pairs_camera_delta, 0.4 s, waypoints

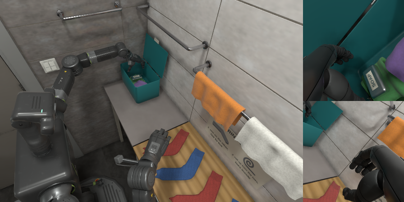R 26 177 754, 21 19 96, 31 -94 12, 41, tips 14 19 124, 21 75 125, 4 75 125, -12 75 121, -28 77 109. L -113 -237 1272, -13 53 84, -89 31 -33, 96, tips 14 10 123, 21 -104 124, 4 -105 125, -12 -105 121, -28 -103 103. Base. Camera 1755, 0 -69 -73

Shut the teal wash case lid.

R: position x=+0 y=+0 z=+0 rotation rx=-0.5 ry=+0.1 rz=+0.2 grip=-1 thumb thumb_x=+0 thumb_y=+0 thumb_z=+0 index index_x=+0 index_y=+0 index_z=+0 middle middle_x=+0 middle_y=+0 middle_z=+0 ring ring_x=+0 ring_y=+0 ring_z=+0 little little_x=+0 little_y=+0 little_z=+0 | L: position x=+2 y=-33 z=-47 rotation rx=-2.2 ry=+4.6 rz=-2.9 grip=-3 thumb thumb_x=+0 thumb_y=-3 thumb_z=+1 index index_x=+0 index_y=+3 index_z=+1 middle middle_x=+0 middle_y=+3 middle_z=+0 ring ring_x=+0 ring_y=+3 ring_z=+0 little little_x=+0 little_y=+2 little_z=+1 | base forward=-1 left=+0 turn_left=+0.0
